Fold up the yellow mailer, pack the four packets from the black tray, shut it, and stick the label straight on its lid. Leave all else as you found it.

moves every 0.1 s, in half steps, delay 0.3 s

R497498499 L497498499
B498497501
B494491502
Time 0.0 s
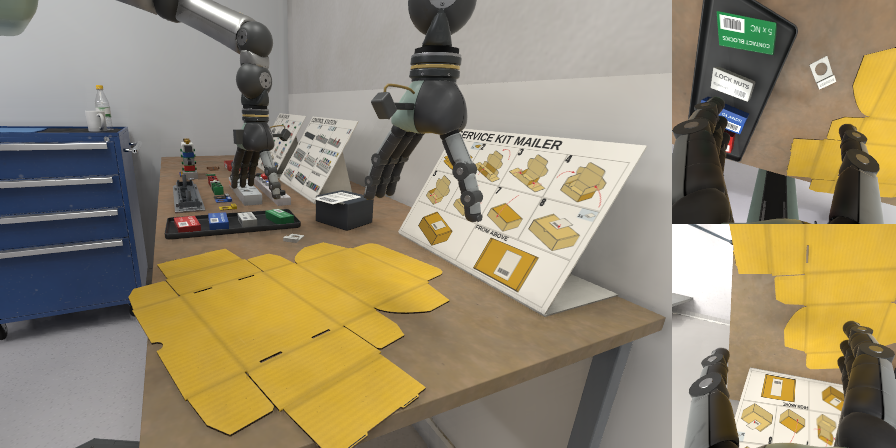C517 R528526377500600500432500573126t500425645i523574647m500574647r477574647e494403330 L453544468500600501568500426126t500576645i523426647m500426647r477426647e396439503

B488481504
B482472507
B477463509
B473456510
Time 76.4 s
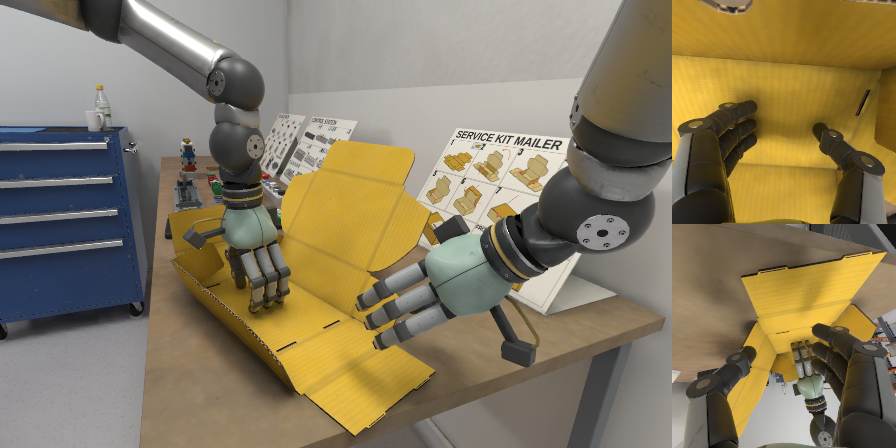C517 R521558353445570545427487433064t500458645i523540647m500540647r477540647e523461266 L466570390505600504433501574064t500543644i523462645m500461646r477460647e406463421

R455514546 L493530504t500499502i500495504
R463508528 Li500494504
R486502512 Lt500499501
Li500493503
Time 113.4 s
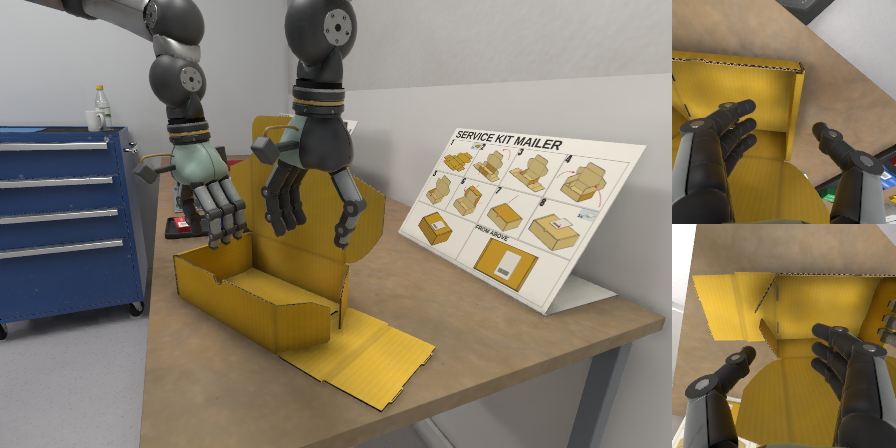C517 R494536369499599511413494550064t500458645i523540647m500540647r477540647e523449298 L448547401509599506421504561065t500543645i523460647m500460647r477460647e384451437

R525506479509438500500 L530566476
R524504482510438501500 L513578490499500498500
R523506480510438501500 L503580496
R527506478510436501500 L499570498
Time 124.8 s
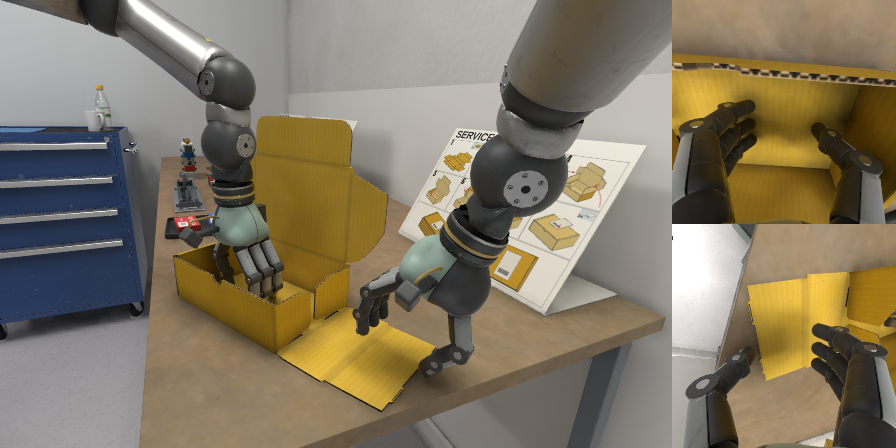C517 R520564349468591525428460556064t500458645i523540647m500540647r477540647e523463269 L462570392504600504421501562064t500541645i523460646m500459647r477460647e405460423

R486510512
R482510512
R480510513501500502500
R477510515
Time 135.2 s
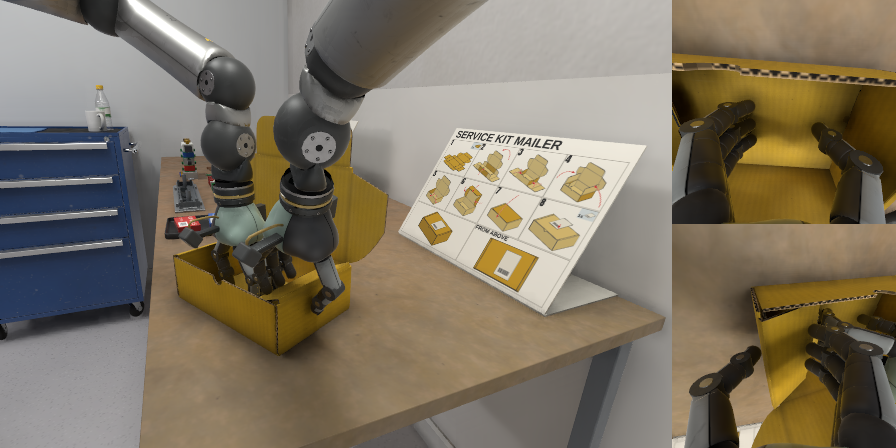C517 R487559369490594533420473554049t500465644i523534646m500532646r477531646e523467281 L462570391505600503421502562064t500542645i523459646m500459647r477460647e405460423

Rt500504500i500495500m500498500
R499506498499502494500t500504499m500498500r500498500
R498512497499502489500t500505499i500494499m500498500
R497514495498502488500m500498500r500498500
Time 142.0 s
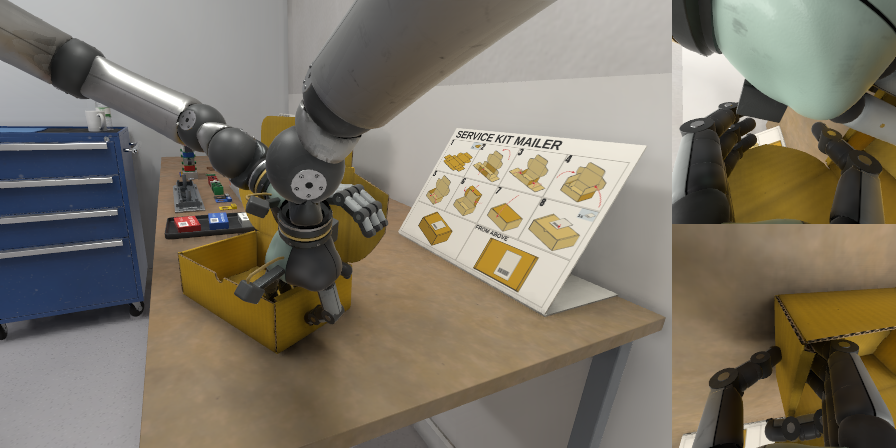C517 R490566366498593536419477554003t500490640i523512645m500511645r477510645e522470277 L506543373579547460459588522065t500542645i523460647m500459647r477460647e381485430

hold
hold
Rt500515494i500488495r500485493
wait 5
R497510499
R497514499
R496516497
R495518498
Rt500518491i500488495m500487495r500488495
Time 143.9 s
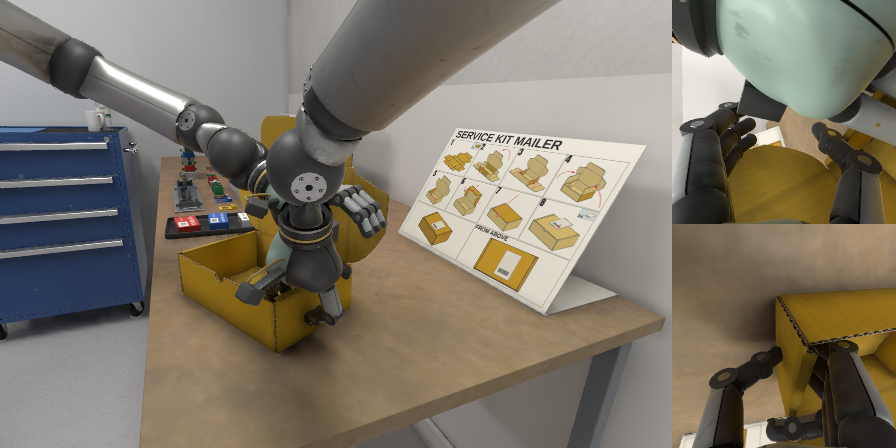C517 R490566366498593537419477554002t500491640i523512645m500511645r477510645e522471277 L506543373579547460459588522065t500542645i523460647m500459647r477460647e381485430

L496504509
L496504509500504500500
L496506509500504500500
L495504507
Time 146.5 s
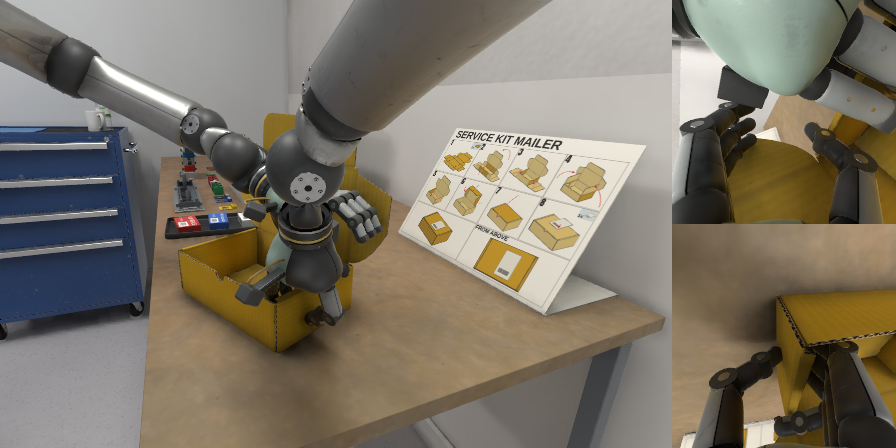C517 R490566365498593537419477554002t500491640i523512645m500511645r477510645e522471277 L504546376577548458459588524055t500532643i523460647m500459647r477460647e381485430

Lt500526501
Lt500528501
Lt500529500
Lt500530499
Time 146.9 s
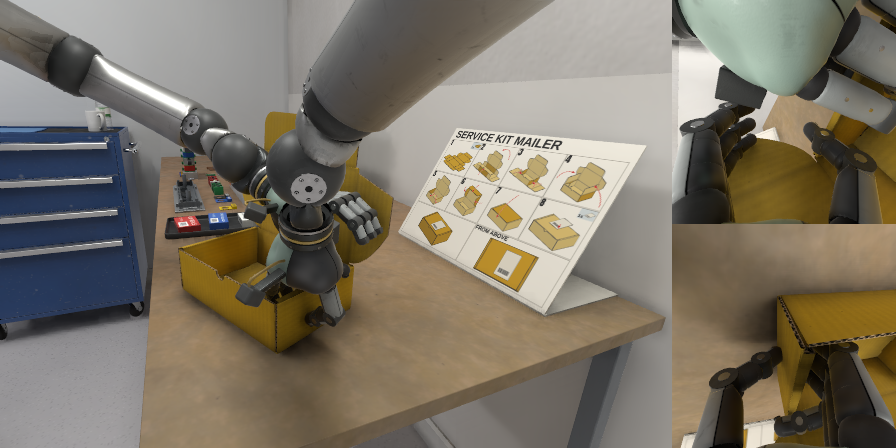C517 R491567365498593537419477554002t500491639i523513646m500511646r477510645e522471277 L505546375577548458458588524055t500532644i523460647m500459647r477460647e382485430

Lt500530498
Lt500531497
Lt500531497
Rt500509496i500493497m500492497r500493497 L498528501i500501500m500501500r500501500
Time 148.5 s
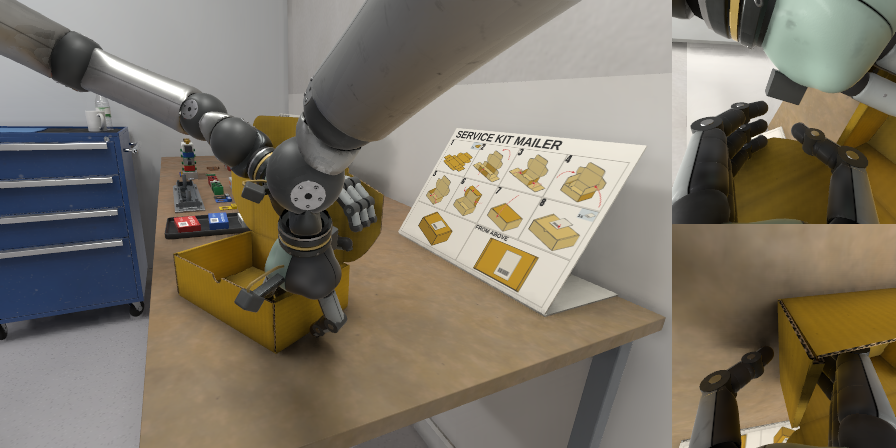C517 R490569366497593536419477554033t500475643i523524646m500526646r477525646e522472278 L504540376577547456459588523036t500523642i523470646m500469646r477470646e380482432

hold
hold
R496498497m500500501
hold
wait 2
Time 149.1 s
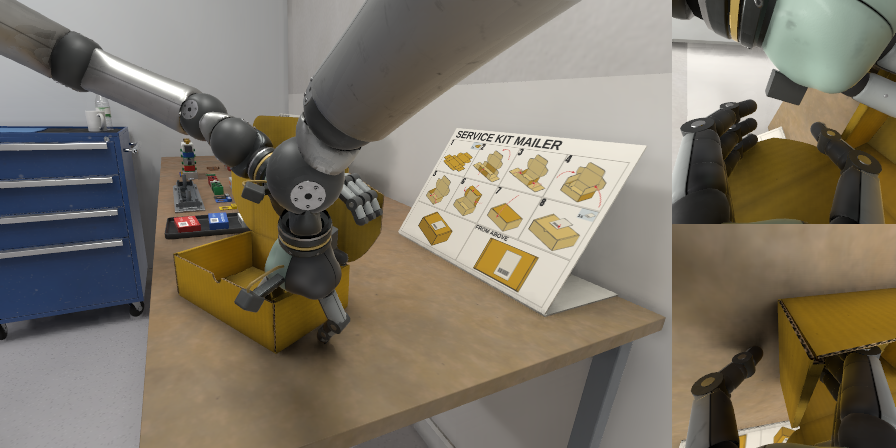C517 R490569366497593536419477554048t500466645i523532646m500532646r477533647e522472278 L504540376577547456459588523062t500541645i523461646m500461646r477461646e380482432

L456488511510504513500e487460521
L412478524518508529500e471422539
L391474531522508536500e469410538
R496496500 L387478531526508538500e475408530
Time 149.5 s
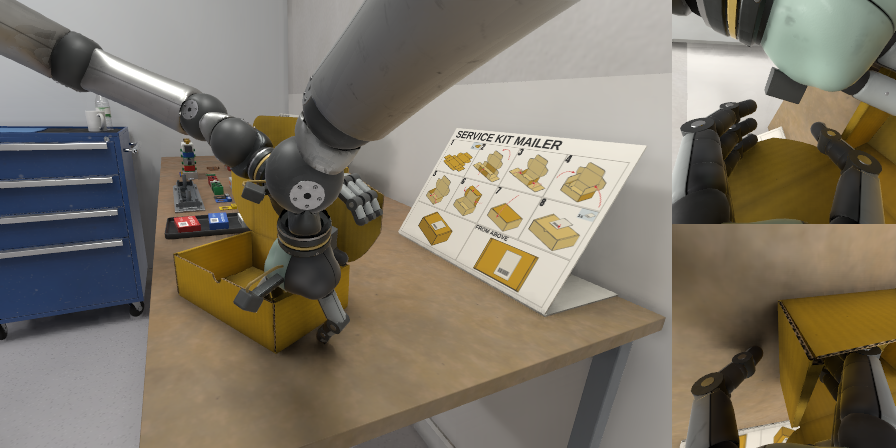C517 R490569365497593536419477554049t500466645i523532646m500533647r477533647e522472278 L503540376576548456458588524062t500541645i523461646m500461646r477461646e380482432

R496478500495502498500 L383480536532508544500e488402520
R497460502487504498500 L380484540536506548500e503402510
R496450505485504497500e504490532 L379488542539504549500e512406500
R496448505483504498500e503472551 L377490546541504548500e520412491
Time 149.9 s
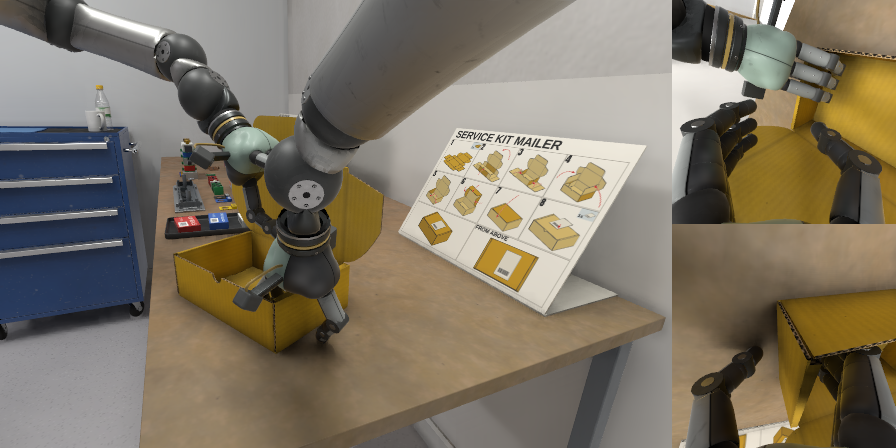C517 R489568365497594535419477554049t500466645i523532646m500533647r477533647e522472278 L480535383558573464440568541063t500541645i523461646m500461646r477461646e373464440

R496440500482504496500e506452561 L377488546541502548500e529420486
R497434495482504492500e504450560 L380494549535494547500e532438480
R499424487482504489500e500432557 L396496556526474538500e516454487
R505422472483502486500e501416543 L419504559516456528500e497460495
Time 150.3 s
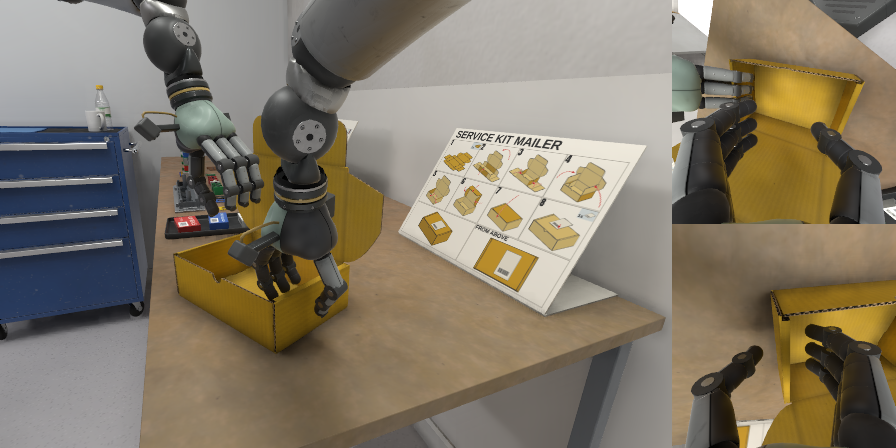C517 R489557366499597525421484559049t500466645i523532646m500533647r477533647e523467285 L454533392528595487424531557063t500541645i523461646m500461646r477461646e373444441

R518432446486502492500e503412494 L440510557504446516500e479480503
R531448421491502496500e504416441 L459512553499440507500e464504513
R540458404e502438405 L466512549497440504500e458516514
R544464398497500502500e499470379 L469512547498440501500e455514514
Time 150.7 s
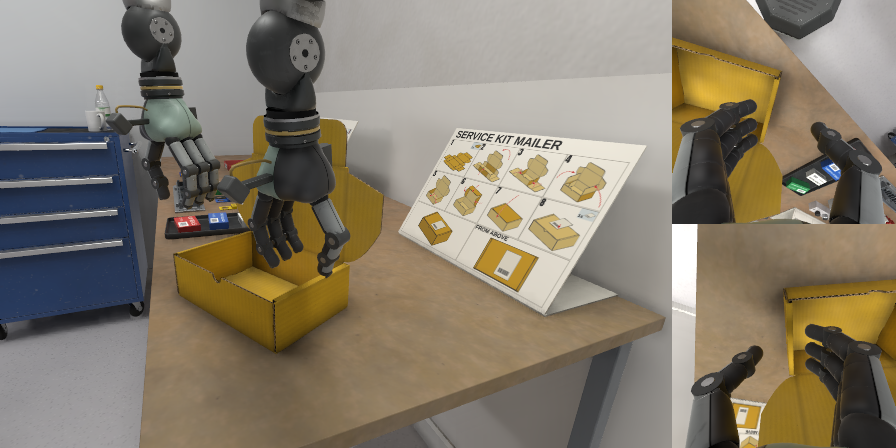C517 R490541361507599513421498561049t500466645i523532646m500533647r477533647e524453295 L434533405505600505409503541063t500541645i523461646m500461646r477461646e375433439

R543466396 L469512547497440499500
R541466401497500502500 L470512549497440499500
R542464403 L467514551496440500500
R541468409 L463516553496440500500
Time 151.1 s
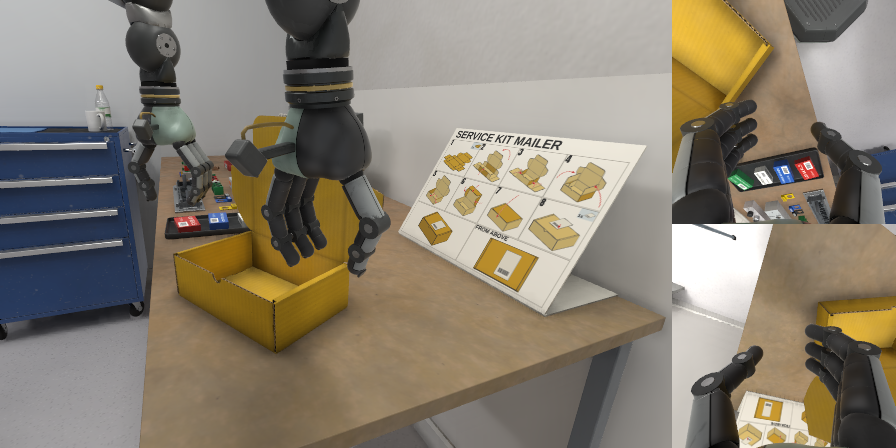C517 R499532341507599510422499562049t500466645i523532646m500533647r477533647e524440275 L427536416502600504400502496063t500541645i523461646m500461646r477461646e366435442

R522480442 L447522557498444501500
R505492481497500499500 L427530562498452501500e426518503
R498498501 L411538561497468499500e409520498
L403544556499484498500
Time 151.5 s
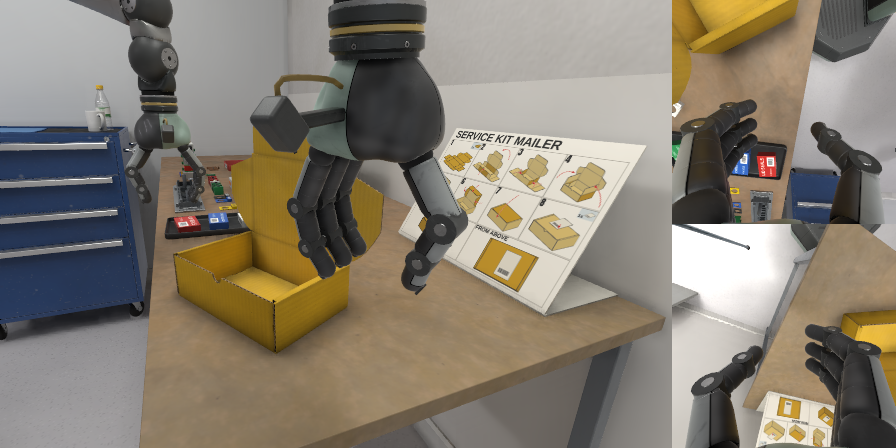C517 R508526321506599510422499562049t500466645i523532646m500533647r477533647e517443246 L419539427501600501412501452063t500541645i523461646m500461646r477461646e354439444

L398544548
L402540539
L441522522502500499500
L481508506
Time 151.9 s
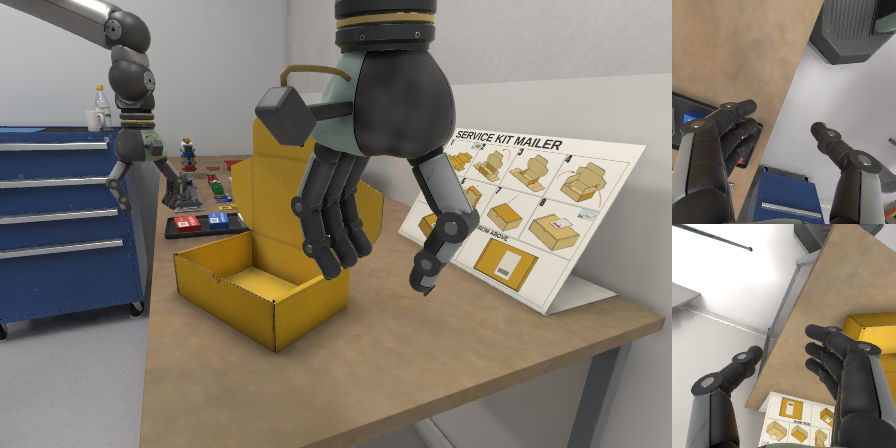C517 R508525320507599508422500562049t500466645i523532646m500533647r477533647e516444244 L399548440500600500424500435063t500541645i523461646m500461646r477461646e335444444

L500500500
hold
hold
hold
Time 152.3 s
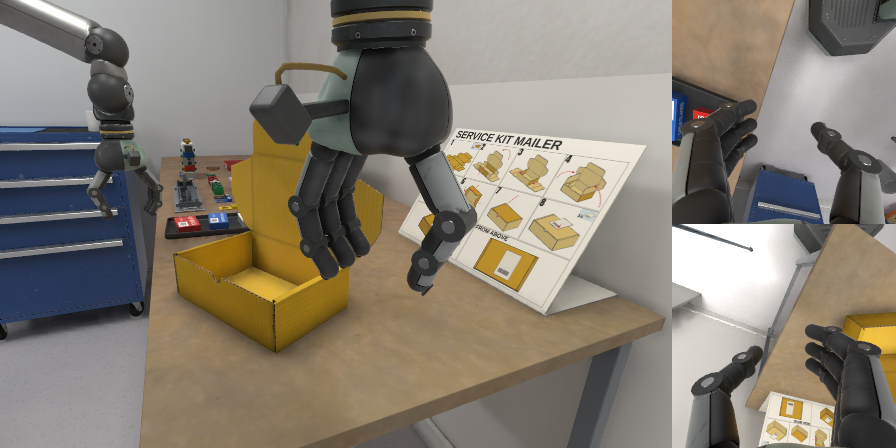C517 R508525320507599508422500562049t500466645i523532646m500533647r477533647e516444244 L389553445501600500424501435063t500541645i523461646m500461646r477461646e322448441

hold
R498496497
L499498498
hold
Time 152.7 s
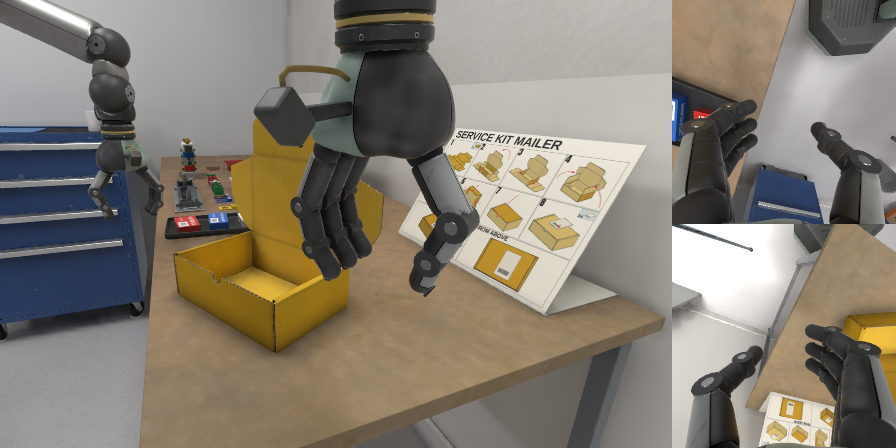C517 R508525320507599508422500562049t500466645i523532646m500533647r477533647e516444245 L389553445501600500424501435063t500541645i523461646m500461646r477461646e323448441

hold
hold
B501503496
B505512487
B511524474
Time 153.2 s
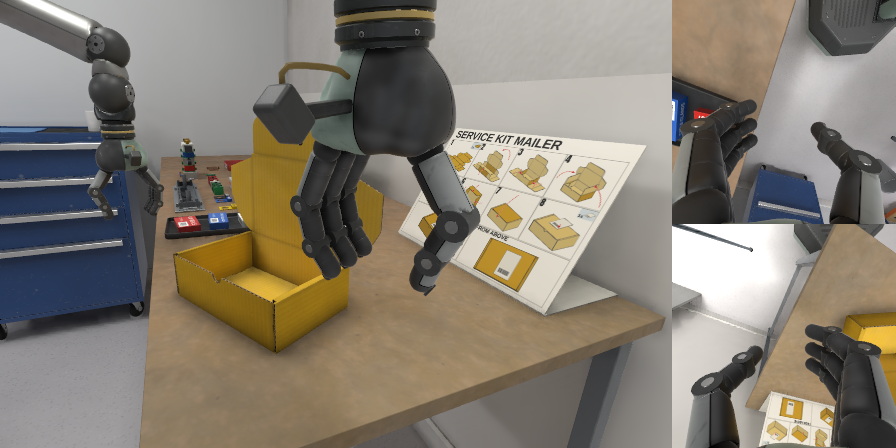C517 R508525320507599508422500562049t500466645i523532646m500533647r477533647e516444244 L389553445500600500424501435063t500541645i523461646m500461646r477461646e323448441

B517536462
B522545452
B526552444
B527554441
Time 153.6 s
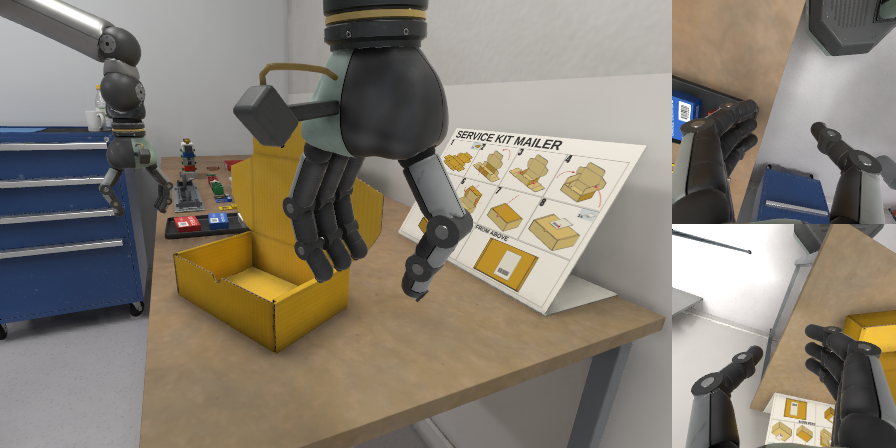C517 R505525319507599508425500566049t500466645i523532646m500533647r477533647e511444244 L394552450500600501420501440063t500541645i523461646m500461646r477461646e326448448

B526554441
R500500496 B524550445
B521544452
B516534463
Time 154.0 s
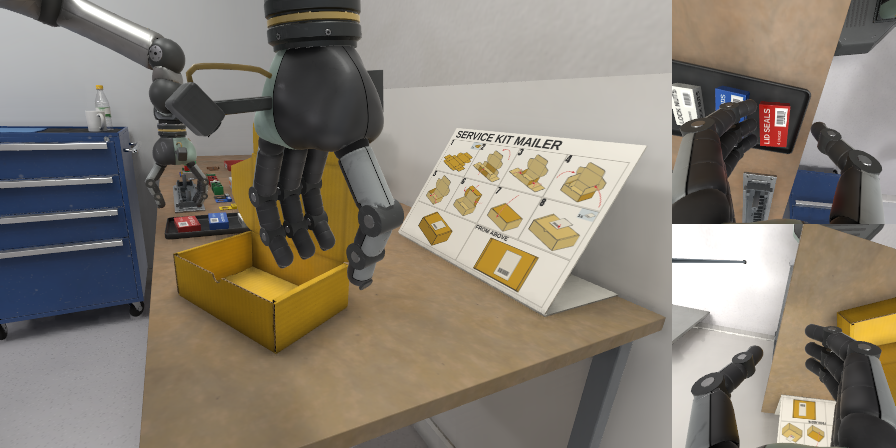C517 R497525323508599507437500578049t500466645i523532646m500533647r477533647e491444246 L408553471501600500411501454063t500541645i523461646m500461646r477461646e341448478

B511523475
B505510489
hold
hold
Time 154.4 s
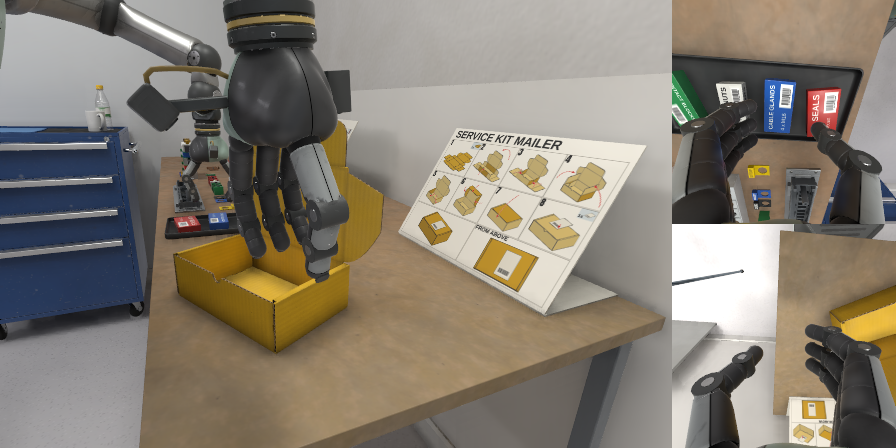C517 R490525326509599505448500585049t500466645i523532646m500533647r477533647e473444250 L422553484501600500406500466063t500541645i523461646m500461646r477461646e357448501

hold
hold
hold
hold
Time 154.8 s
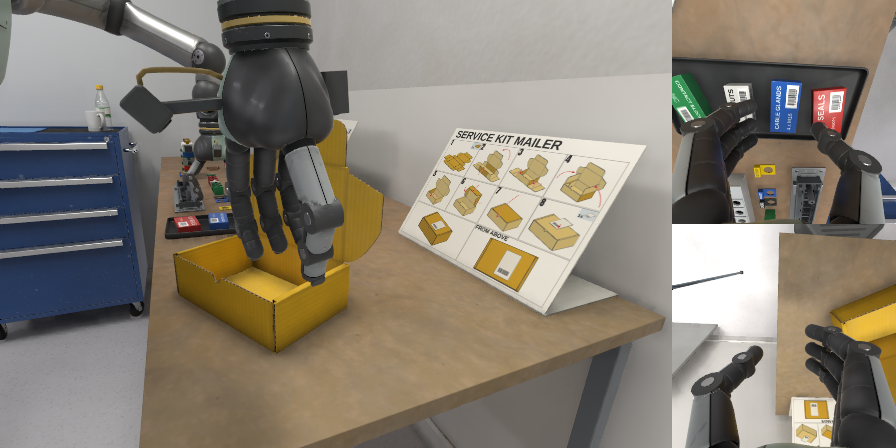C517 R490525324509599506449500586049t500466645i523532646m500533647r477533647e471444251 L424552483501600500406501467063t500541645i523461646m500461646r477461646e360448504

hold
hold
hold
L496526500
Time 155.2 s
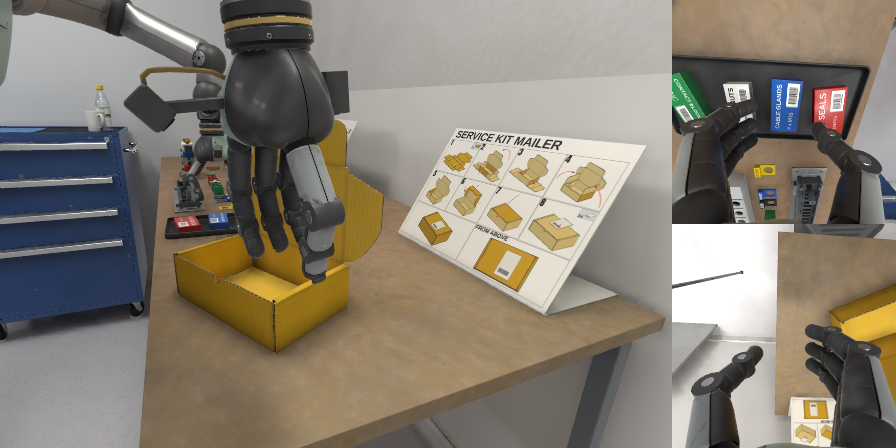C517 R490525325509599505449500586049t500466645i523532646m500533647r477533647e471444251 L423553484501600500406501467063t500541645i523461646m500461646r477461646e360448504

L495554503
L495560503500498500500
L498550501
L500542500
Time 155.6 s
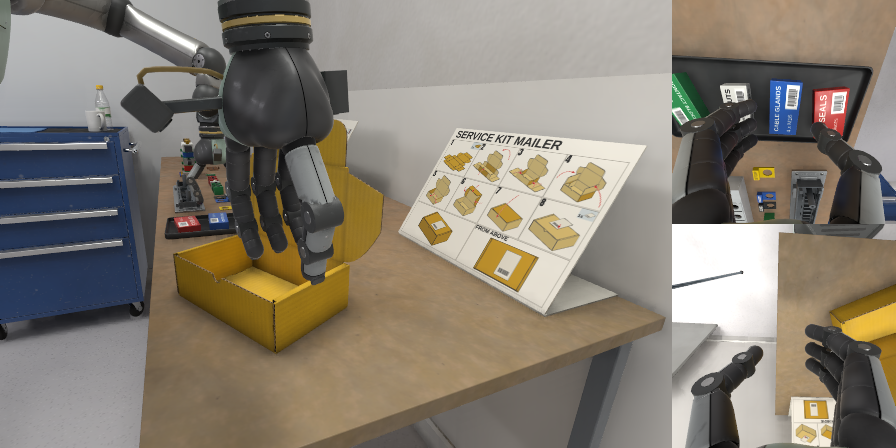C517 R490525325509599506449500586049t500466645i523532646m500533647r477533647e471444251 L423557484500600500406500466063t500541645i523461646m500461646r477461646e360449504

L497534499500500500500
L497518499
hold
hold
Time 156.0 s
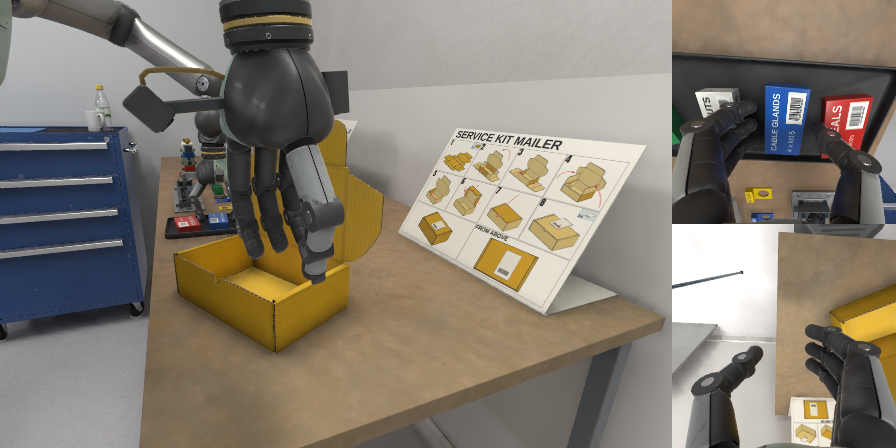C517 R490525325509599505449500586049t500466645i523532646m500533647r477533647e471444251 L423568484500600500406500466063t500541645i523461646m500461646r477461646e364454504

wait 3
R500500500
L497500499
hold
hold
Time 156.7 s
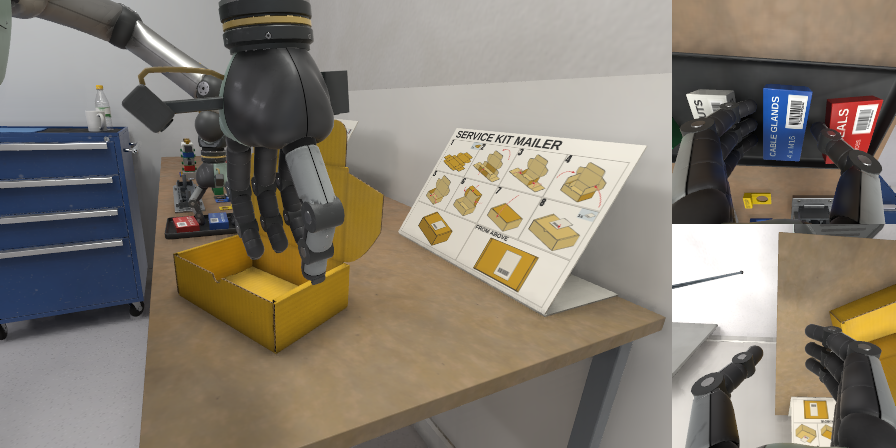C517 R490525325509599505449500586049t500466645i523532646m500533647r477533647e471444251 L423569484500600500406500466063t500541645i523461646m500461646r477461646e364455504

hold
Lt500496500i500503500m500503500r500503500
Lt500493500i500507500m500507500r500507500
Lt500490500i500510500m500510500r500510500
Lt500488500i500512500m500512500r500512500
Lt500491500i500507500m500507500r500507500
Lt500492498i500504499m500504499
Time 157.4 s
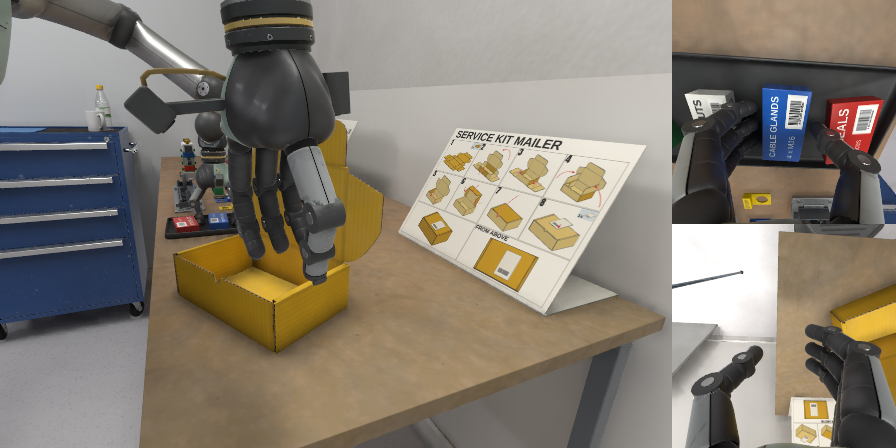C517 R490525325509599505449500586049t500466645i523532646m500533647r477533647e471444251 L423569484500600500406500466058t500539645i523463647m500463646r477463646e364455504

Lt500481494i500508498m500508498r500508498
Lt500470488i500515496m500514496r500515496
Lt500470488i500516496m500516496r500516496
Lt500470488i500519495m500518495r500518495
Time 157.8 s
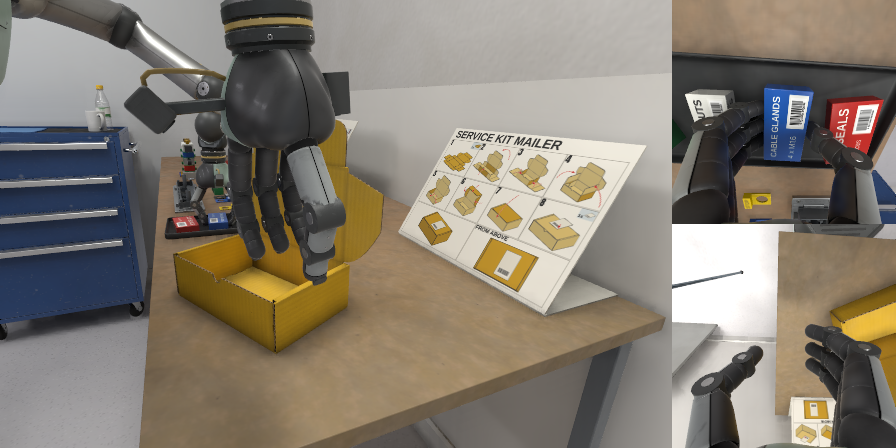C517 R490525325509599505449500586049t500466645i523532646m500533647r477533647e471444251 L423569484500600500406500466042t500531645i523471647m500471647r477471647e364455504

Lr500519495
hold
Lm500518495r500518495
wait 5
L499484498
L499458498e492478502
L494428494e484464504
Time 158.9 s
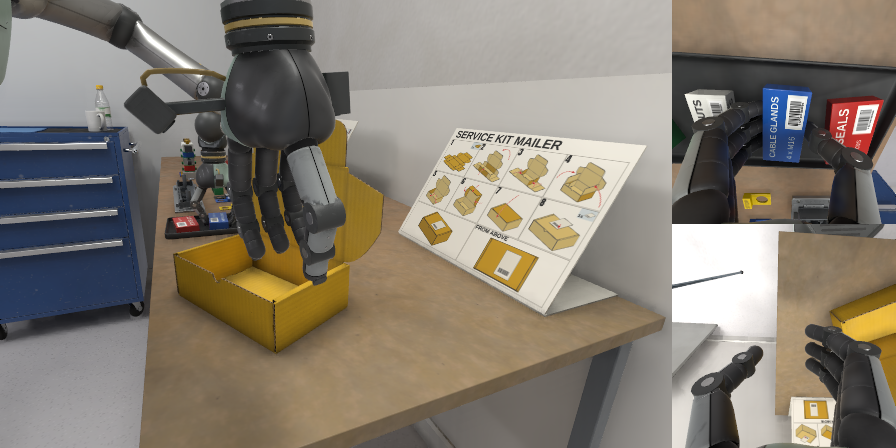C517 R490525325509599505449500586049t500466645i523532646m500533647r477533647e471444251 L423569484500600500406500466039t500529644i523472646m500472646r477472646e364455504

L489402488
L481400462500506500500
L477416426501516502500
L473448394504526503500
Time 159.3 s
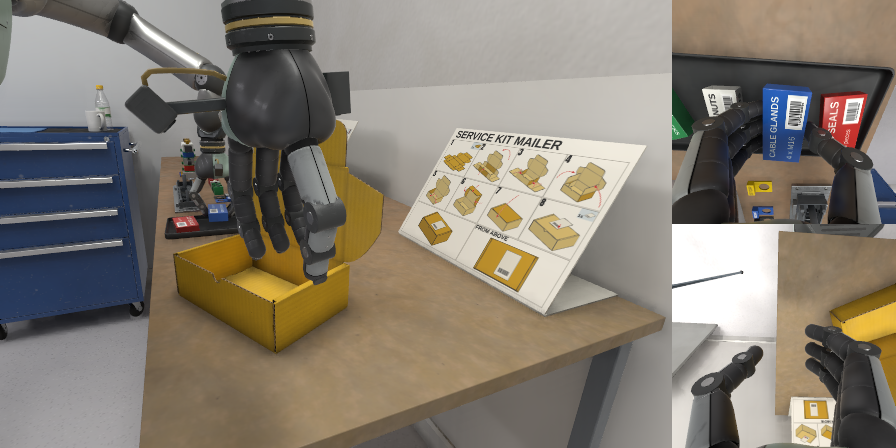C517 R490525325509599505449500586049t500466645i523532646m500533647r477533647e471444251 L423561484500600500406500466039t500529644i523472646m500472646r477472646e362451504

L471476374504532503500e565484493
L477494364501536502500e599488484
L487498363501538502500
R497498499 L505498366503542501500
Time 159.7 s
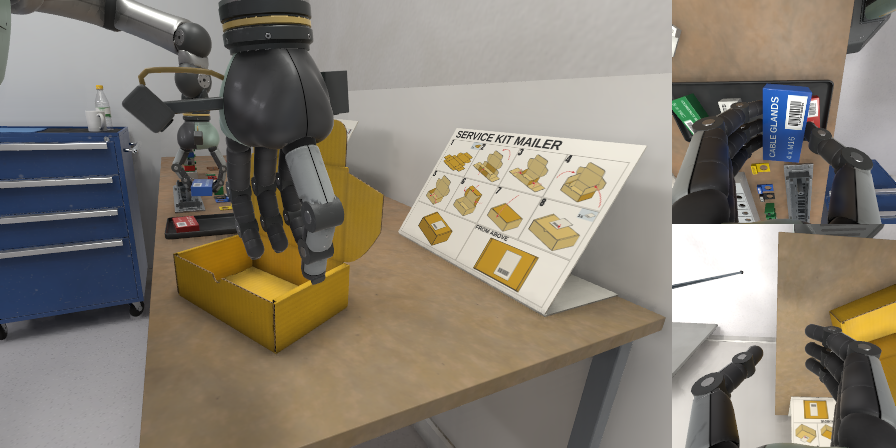C517 R490525325509599505449500586049t500466645i523532646m500533647r477533647e471444251 L418544470501600501403501476039t500529644i523472646m500472646r477472646e360445504

L533498371503546501500
L559500380501546502500e662482405
L576500391500546500500e639468392
L586498399499544498500e608478398
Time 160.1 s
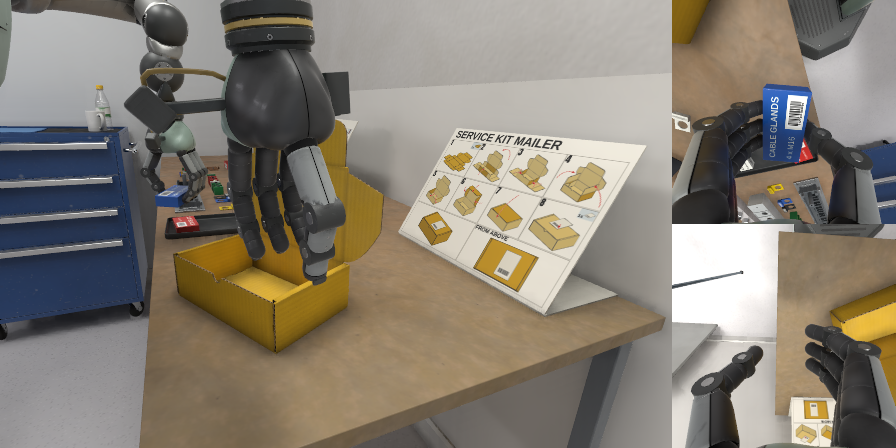C517 R490525325509599505449500586049t500466645i523532646m500533647r477533647e471444252 L417543440501600504400501505039t500529644i523472646m500472646r477472646e387443498

L588500407499538498500
L590502415497532499500
L595502424496522500500
L598502429496516500500e546504426
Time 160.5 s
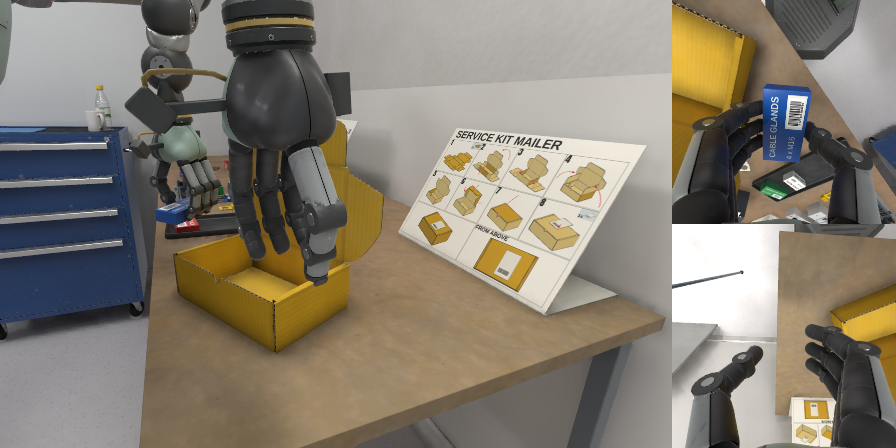C517 R491526325509599505449500586049t500466645i523532646m500533647r477533647e471444252 L433543415502600505408500538039t500529644i523472646m500472646r477472646e418439476

L596502430496514500500e543502417
L595506433497512499500
L589514439497510499500
L572532453497508499500
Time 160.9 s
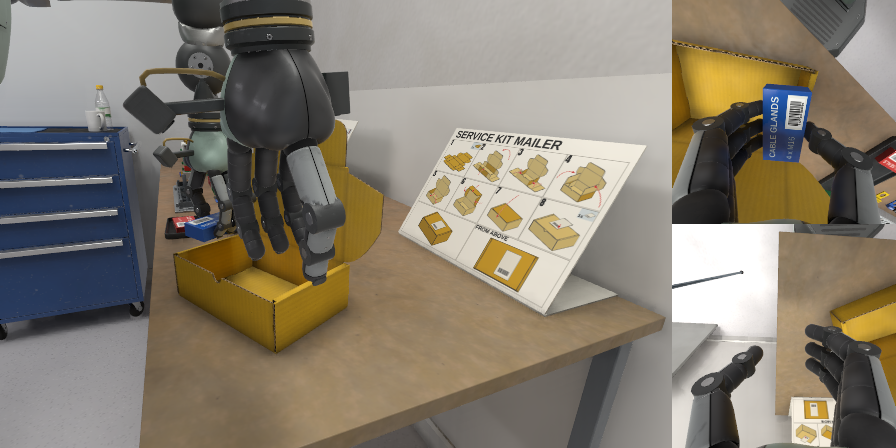C517 R490525325509599505449500586049t500466645i523532646m500533647r477533647e471444252 L453544398501600503416499555039t500529644i523472646m500472646r477472646e431441459

L547558474497506499500
L522556490
L504530500
hold
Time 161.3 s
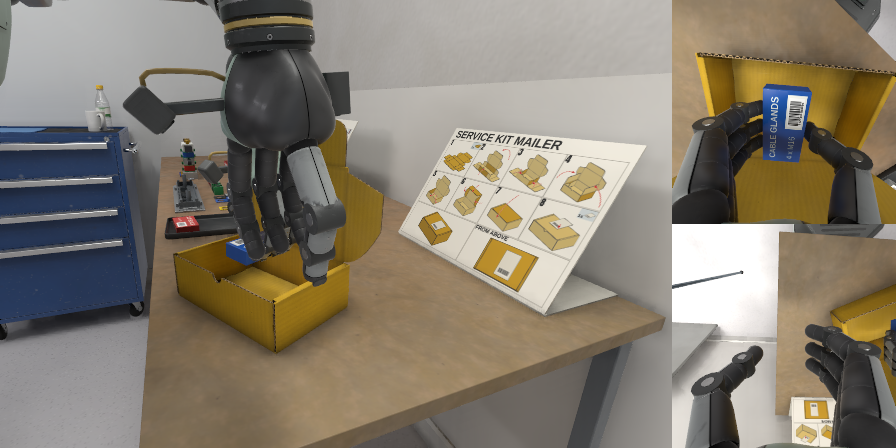C517 R490525325509599506449500586049t500466645i523532646m500533647r477533647e471444252 L473548384500600501421499561039t500529644i523472646m500472646r477472646e438444441

L497498502
hold
hold
hold
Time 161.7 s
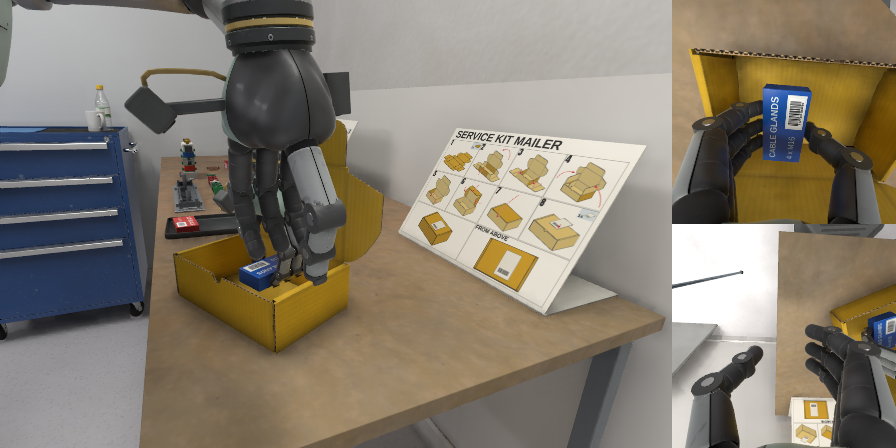C517 R490525325509599505449500586049t500466645i523532646m500533647r477533647e471444252 L476556383500600500422500562039t500529644i523472646m500472646r477472646e439450438

hold
R497498502 L495498503
hold
R497498502
